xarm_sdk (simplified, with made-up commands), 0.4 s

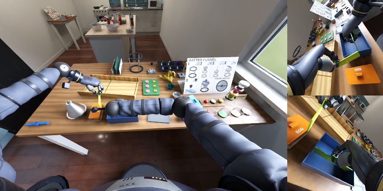R 488 160 76, 5 -1 -100, 100 7 5, 0, tips 15 41 124, 24 54 125, 6 54 125, -10 43 56, -22 42 51. L 559 301 170, 0 0 -100, -33 94 0, 0, tips 15 -39 124, 24 -52 126, 7 -53 125, -10 -43 56, -22 -42 51. Base. Head 0 49. Camera 128 0 637, 66 0 -75, 0 -100 0
right.set_servo_cartesian([487.7, 159.9, 75.6, 177.1, 0.9, 94.2])
right.set_gripper_position(0)
right.move_thumb(15.4, 41.2, 124.2)
right.move_index(24.0, 54.4, 125.0)
right.move_middle(6.4, 54.5, 124.6)
right.move_ring(-9.8, 42.9, 55.9)
right.move_little(-21.6, 41.6, 50.9)
left.set_servo_cartesian([559.3, 301.1, 169.8, 180.0, -0.2, -160.9])
left.set_gripper_position(0)
left.move_thumb(15.1, -39.4, 124.1)
left.move_index(23.6, -52.3, 125.7)
left.move_middle(7.1, -52.7, 124.8)
left.move_ring(-10.1, -43.3, 55.7)
left.move_little(-22.0, -42.0, 51.2)
base.move(0.0, 0.0, 0.0)
head.move(-0.1, 48.7)

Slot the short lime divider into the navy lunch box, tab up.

right.set_servo_cartesian([487.5, 160.1, 57.7, 177.2, 0.9, 94.2])
right.move_thumb(17.0, 55.2, 119.1)
right.move_index(22.2, 47.1, 122.2)
right.move_middle(5.8, 47.8, 121.1)
right.move_ring(-10.2, 42.3, 55.9)
right.move_little(-21.2, 41.6, 50.8)
left.set_servo_cartesian([559.3, 301.0, 169.9, 180.0, -0.3, -160.9])
left.move_thumb(16.1, -53.2, 119.2)
left.move_index(21.6, -44.1, 122.5)
left.move_middle(6.1, -46.1, 121.3)
left.move_ring(-10.2, -43.6, 55.5)
left.move_little(-21.3, -41.2, 51.9)
